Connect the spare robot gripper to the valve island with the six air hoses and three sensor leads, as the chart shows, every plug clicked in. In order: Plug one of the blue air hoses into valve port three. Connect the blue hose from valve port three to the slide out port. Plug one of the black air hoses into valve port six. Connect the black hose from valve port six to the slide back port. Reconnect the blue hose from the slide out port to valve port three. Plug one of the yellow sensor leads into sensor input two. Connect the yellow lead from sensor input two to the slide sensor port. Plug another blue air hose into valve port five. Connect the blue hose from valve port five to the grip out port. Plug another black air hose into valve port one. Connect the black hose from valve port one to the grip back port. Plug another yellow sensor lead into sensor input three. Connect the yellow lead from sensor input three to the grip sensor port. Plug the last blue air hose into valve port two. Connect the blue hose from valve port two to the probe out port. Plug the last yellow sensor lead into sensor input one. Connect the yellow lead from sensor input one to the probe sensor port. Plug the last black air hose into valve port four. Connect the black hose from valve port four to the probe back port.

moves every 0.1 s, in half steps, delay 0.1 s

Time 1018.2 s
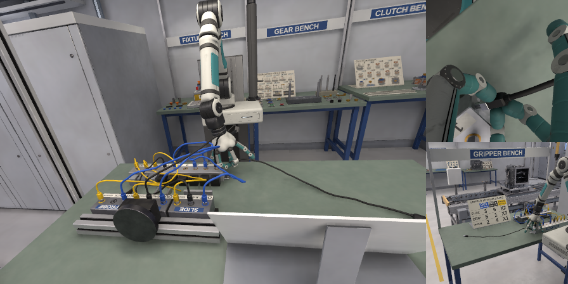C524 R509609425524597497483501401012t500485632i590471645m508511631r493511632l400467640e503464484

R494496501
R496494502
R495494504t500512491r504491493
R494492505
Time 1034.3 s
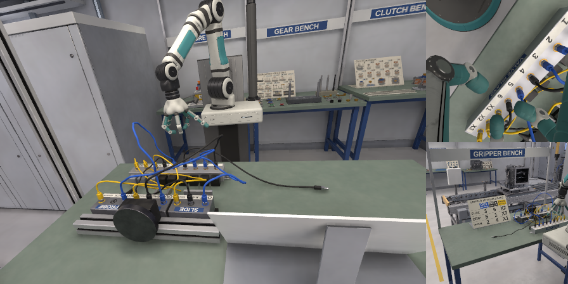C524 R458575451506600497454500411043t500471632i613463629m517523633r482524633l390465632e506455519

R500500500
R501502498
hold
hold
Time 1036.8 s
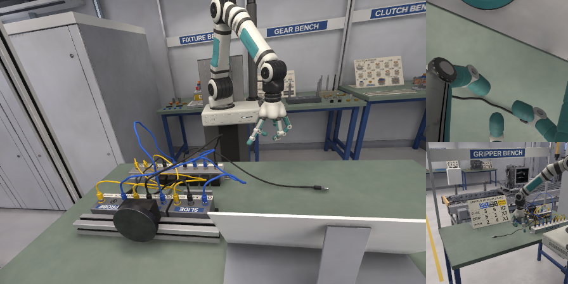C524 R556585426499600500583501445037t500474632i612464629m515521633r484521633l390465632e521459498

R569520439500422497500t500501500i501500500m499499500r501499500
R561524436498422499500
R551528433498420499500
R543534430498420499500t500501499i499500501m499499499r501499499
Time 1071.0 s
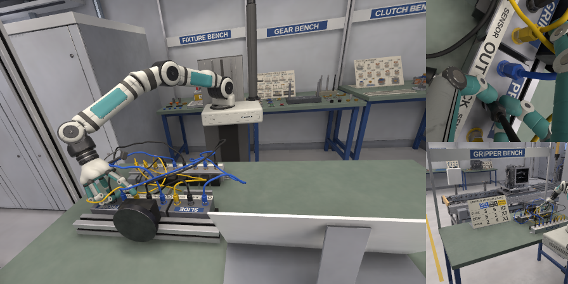C524 R408602376538589473443499418006t500487632i591471644m509503629r499511629l411471645e451514462

R500506497
R498508499
hold
hold
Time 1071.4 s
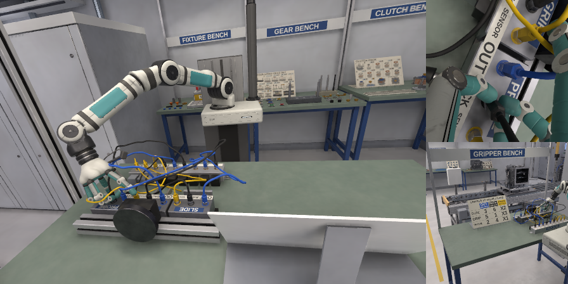C524 R408602376537589473443499418006t500487632i590471645m508504629r499511629l411471645e451513462

hold
R500504500t500518484i501500499m491493491r505487490l498500499
R502500501t500509492i511497494m496500497r500495497l489497494
R502498501t500497498i519494488m503508502r494504502l482495490
R502496501t500493500m505511503r492507503l484495489
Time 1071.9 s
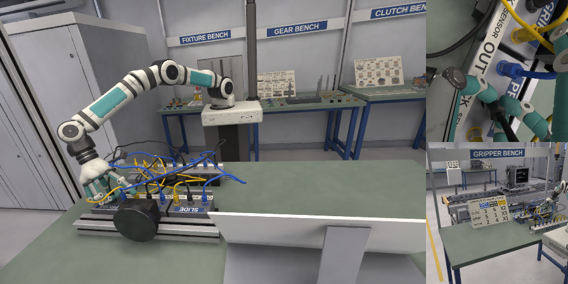C524 R408602376538589473443499418008t500487632i596469642m508505629r498512630l405469642e451513462

R495492504501500498500t500492501i514495488m505512504r491506503l488496491
R490490507m504511503r491505502l493497493
R491492506501500498500t500499501i504499496m503508502r491503502l493497493
Rr491503502l496499496
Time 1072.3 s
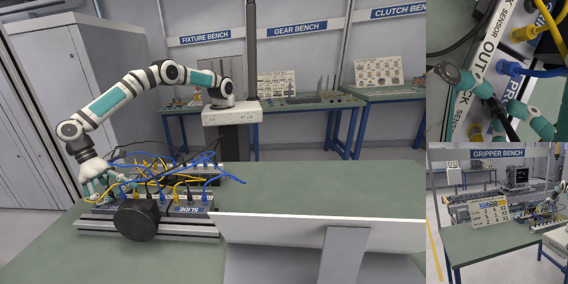C524 R407600376538589474443500418025t500479633i612463629m512518633r491516631l391464633e451513463

Rt500501500m502502501l498499498
Rm501500501r494503502
Rm501499501
Rm501498500l496499496
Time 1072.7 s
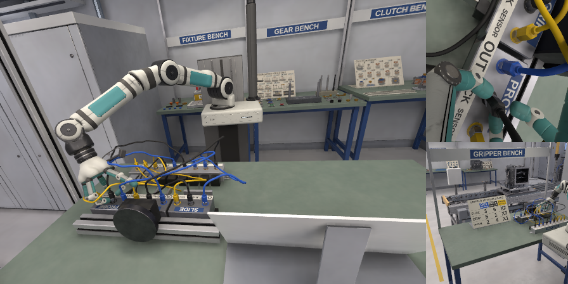C524 R407600376538589474443500418028t500480633i613464629m513520634r486516633l391464633e451513463

Rm501497500r497503502
R492496504m501497499
R491496506t500502500m500497499r500501501
R491496506t500505500m497495500r504497500
Rt500505500m497496500r504496500
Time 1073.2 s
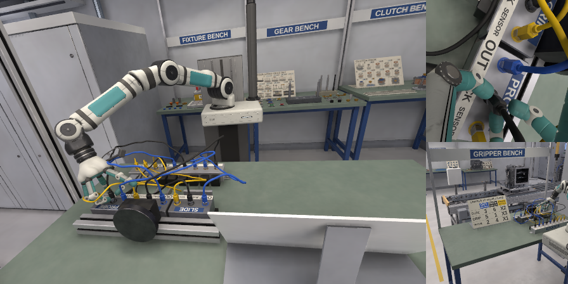C524 R407600377538589474443500418022t500482633i613464629m512516633r489515633l391464632e450513463

Rt500505500m497496500r503496500
Rt500500499m496495500r503495500
Rr502495500
Rt500499499r499500499
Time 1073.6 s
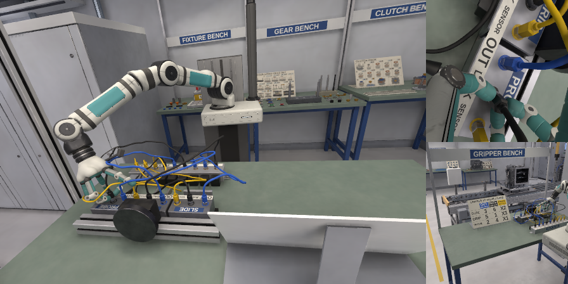C524 R406600377538589474443500418013t500483633i613464629m508511634r493510634l391464632e450514463

Rt500507496i499500501m498497496r502496496l497499498
Rt500511493i497501503m496494493r504493493l501500500
Rt500514491i495502505m494492491r506491492l504501503
Ri494502505l506502505
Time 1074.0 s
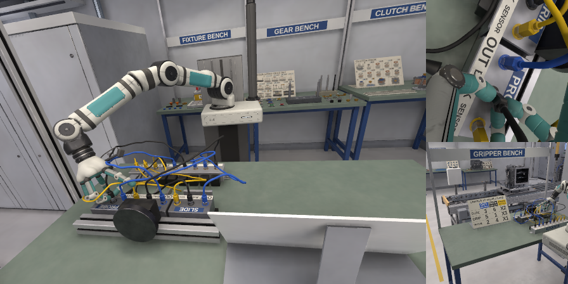C524 R406600377538589474443500418011t500485632i610464631m508511632r494511633l392465633e450514463

Ri494502505l506502505
Ri494502505l506502505
Ri494502504l506502504
Ri494502504l506502504
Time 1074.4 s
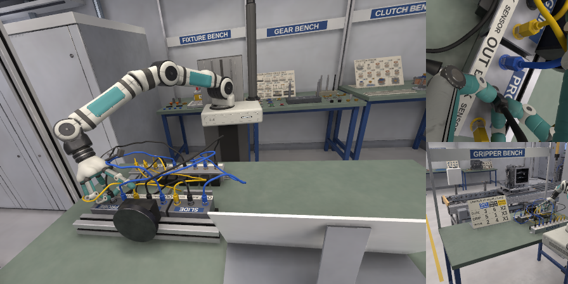C524 R406600377538589474443500418011t500485632i603467637m508511632r494511633l399467639e450514463

Ri493502504l505502503
Ri493502504l505502503
Ri493502504l505502503
hold
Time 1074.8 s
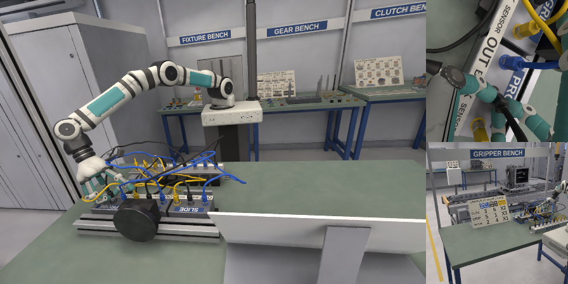C524 R406600377538589474443500418011t500485632i596469641m508511633r494511633l405469643e450514463

Ri495502503l503501502
hold
Ri495501503
hold
Rl499500499
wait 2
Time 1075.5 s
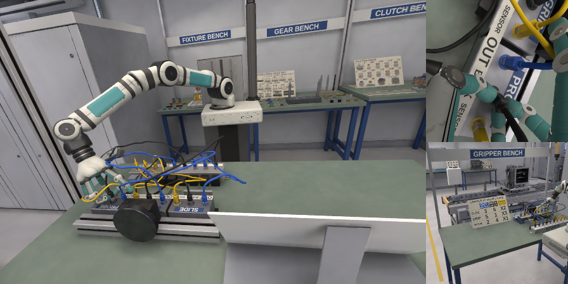C524 R406600377538589474443500418011t500485632i591470644m508511633r494511633l408470644e450514463

R502498501i498501501l502500501
R504498501t500516487i499501500m491488488r508486487l502500501
R504502501t500519483m489485485r510483484
R504506501m489485484r510483483
R503510500t500520483l501501500
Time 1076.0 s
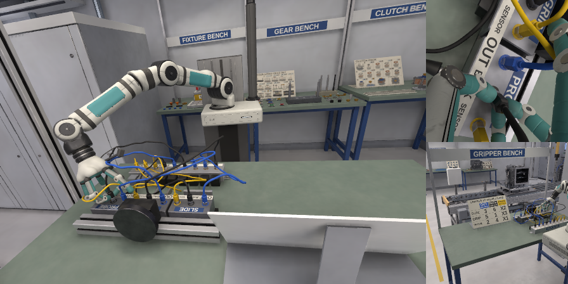C524 R406600377538589474443500418011t500486632i590470644m507511632r494512633l409470645e450514463

R503514500i499501501
R504518501
R504520501
R504522501
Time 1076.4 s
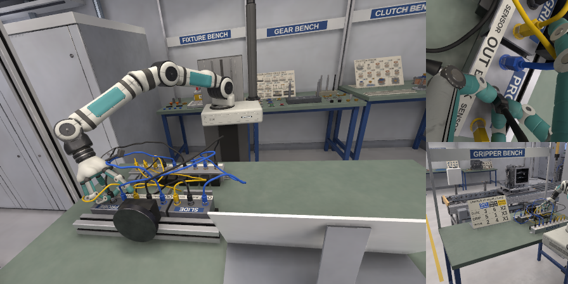C524 R406600377538589474443500418011t500486632i591471644m507511632r494512632l410471645e450514463

R504524501
hold
hold
R504526501
R504528501
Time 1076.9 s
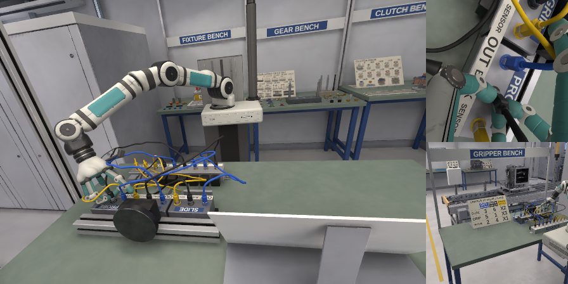C524 R406601377538589473443499418011t500486632i591471644m507511632r495512632l410471645e450514463

R504528501
hold
hold
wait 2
R506528499504500501500
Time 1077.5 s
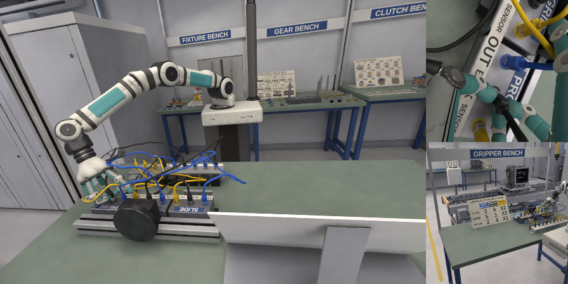C524 R406601377538589473443499418011t500486632i591471644m508511631r495512632l410471645e450515463

R507528498509500504500
R507526498511500506500
R507526498511500506500
R507524498506500505500
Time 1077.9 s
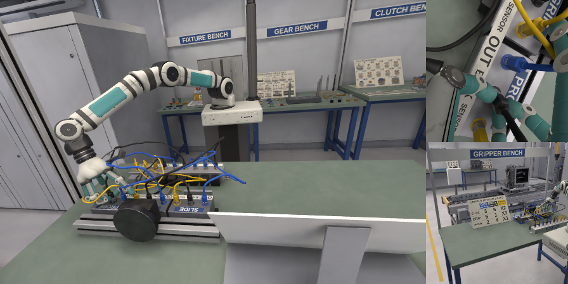C524 R406601377533592479444501417011t500486632i591471644m507511631r495512632l410471645e451515461

hold
hold
hold
hold
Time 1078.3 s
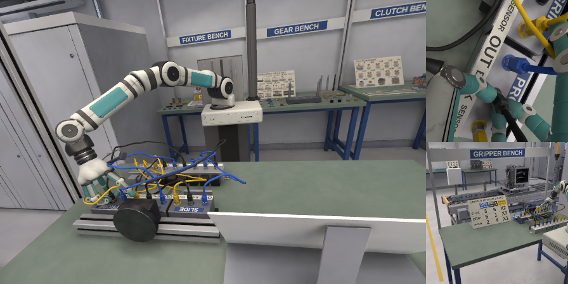C524 R406602377532592479444501417011t500486632i591471644m507510631r495512632l410471645e452514461

hold
hold
R503508500m490485486r509483485l501500500
R502498501t500516487i504499498m492489490r507486489l496498498
R502490501t500505495i513496492m498497496r500496496l487496493
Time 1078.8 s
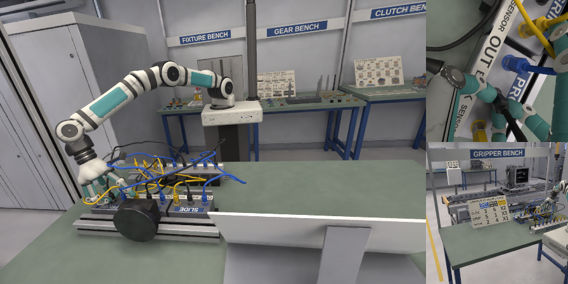C524 R406602377532592480444502417011t500486632i591470644m507510632r495511632l410471644e452514461

R502480501502502501500t500500499i520493486m501501501r497500500l482494489
R500462503504502505500t500495500m504505501r494505500l485495489
R498444503503500510500t500498500i514496488m503503501r496503501l489496491
R490432503506500515500t500496500i507498494m505505500r494506501l493498494
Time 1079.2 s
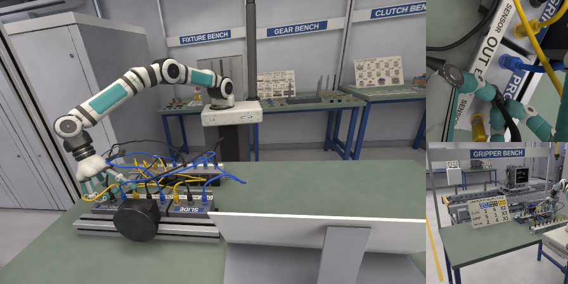C524 R406596377529594481443501418017t500482632i611464630m509514632r491512631l391465633e453510462

R483424502511500518500t500494500i502499498m506507500r492510501
R476416499512500521500t500492500i499500501m508510500r490514501
R470410497509498524500t500495500m508509500r489517503
R476420499508498523500m505505500r491515504
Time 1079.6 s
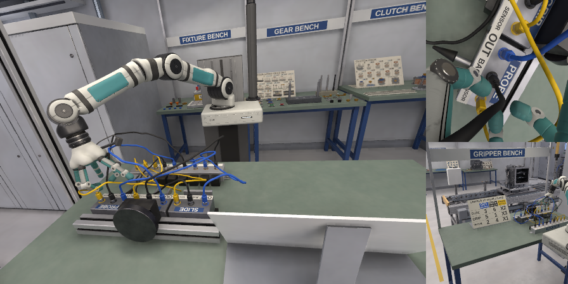C524 R401581377518598489443501418038t500475633i613463628m517523632r484521631l387464629e456506461

R493466502508500513500m499499500r500502501
R497486500504500508500r503496500
Rm497497500
Rr502497500
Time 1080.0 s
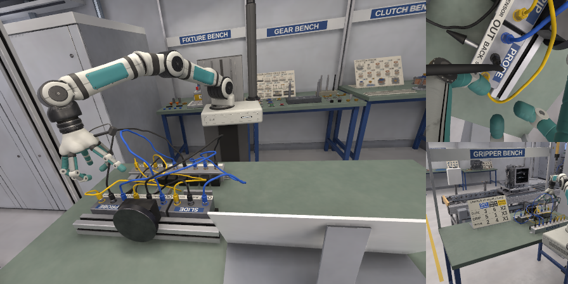C524 R400577377511599492443500418038t500474633i613463628m516522632r484522632l387464629e457505461

hold
hold
hold
hold
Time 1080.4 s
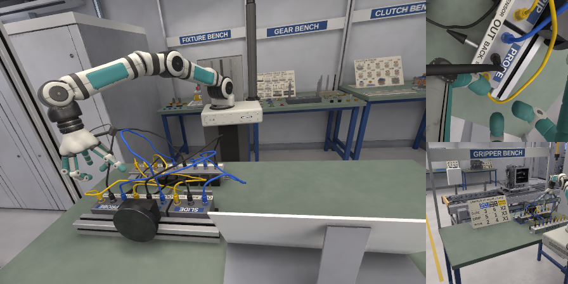C524 R400577377511599492443500418036t500474633i613463628m515521632r485521632l387464629e458505461

hold
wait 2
R503492502
R503482502e500490497
R500470503e498478496
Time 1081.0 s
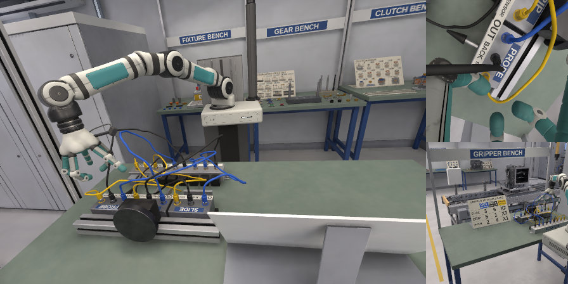C524 R400576377511599492443500418036t500474633i613463628m515521632r485521632l387464629e458504461

R500458503e498468496
R502452504e500466497
R503456502e500470497
R502464501e498472496
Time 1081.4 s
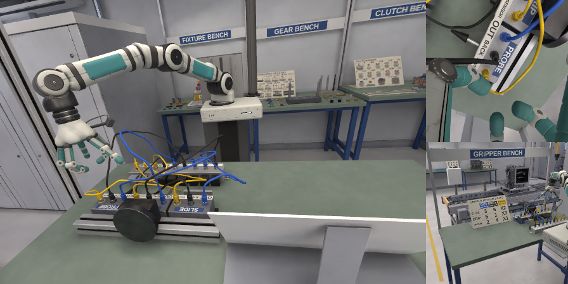C524 R400567377511599492443500418036t500474633i613463628m515521632r485521632l387464629e458497461

R502464501e498468496
R503460502e500464497
R502462504e500468497
R502464504e498472496
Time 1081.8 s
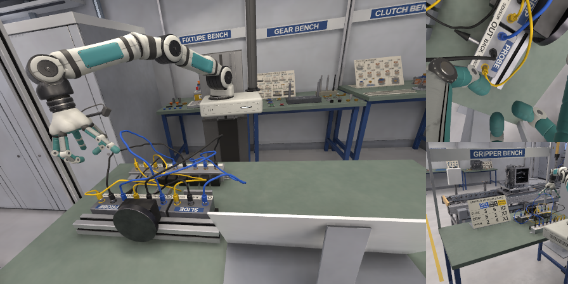C524 R400560377511599492443500418036t500474633i613463628m515521632r485521632l387464629e458489461

R502466501e498472496
R502466501500500500500e498468496
R503460502e500464497
R502460504e498464499
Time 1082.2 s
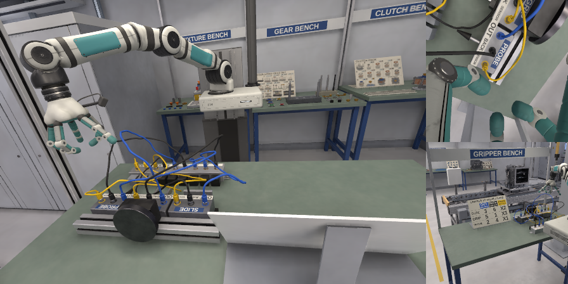C524 R400552377511599493443500418036t500474633i613463628m515521632r485521632l387464629e458481461

R502458504e500466497
R502462501e500468497
R502462501e500466497
R502460501e500464497
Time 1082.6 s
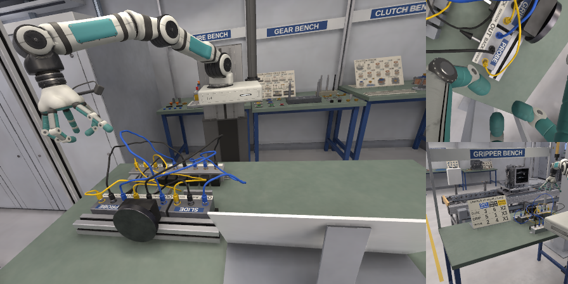C524 R400544377511599493443500418036t500474633i613463628m515521632r485521632l387464629e458473461

R502456504e498462499
R502458504e498464499
R503460502e500466497
R502466501e500468497
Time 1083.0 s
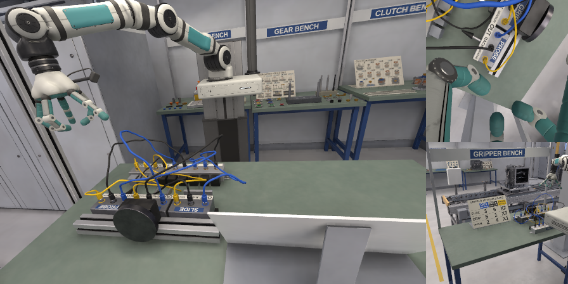C524 R400536377511599493443500418036t500474633i613463628m515521632r485521632l387464629e458465461

R502478501e498472496
R502490504
hold
hold
